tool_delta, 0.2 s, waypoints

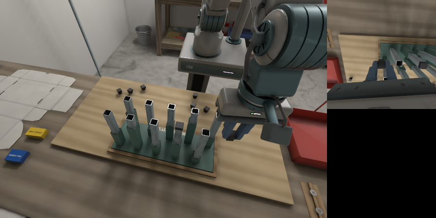R 159 315 184, 1 100 0, -99 1 11, 20. Base. Camera 559, -1 77 63, 100 1 0

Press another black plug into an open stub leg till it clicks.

R484550498500500514480 B500500500
